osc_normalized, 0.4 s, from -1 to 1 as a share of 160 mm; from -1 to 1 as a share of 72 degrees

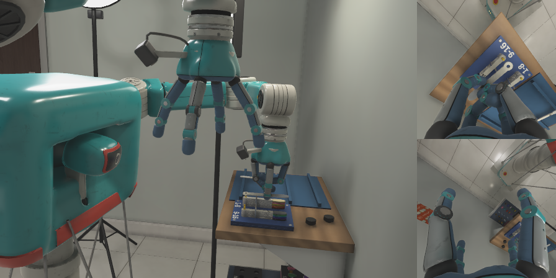R 405 -141 257, 0 0 -100, 0 100 0, 126, tips 0 -73 123, 72 0 123, 0 72 123, -72 0 123. L 457 174 68, -3 0 -100, -99 -14 3, 0, tips 0 -12 106, 10 0 123, 0 16 78, -11 0 122. Base. Camera 546 -604 355, -28 94 -21, 96 29 3

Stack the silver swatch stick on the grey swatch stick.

[0.000, 0.000, 0.000, 0.000, 0.000, 0.000, -1.00, 0.000, 0.000, 0.000, 0.000, 0.000, 0.000, 0.000, 0.000, 0.000, 0.000, 0.000, 0.000, -0.006, -0.002, -0.060, 0.000, 0.000, 0.000, 1.00, 0.000, 0.000, 0.000, 0.000, 0.000, 0.000, 0.000, 0.000, 0.000, 0.000, 0.000, 0.000, 0.000, 0.000, 0.000]
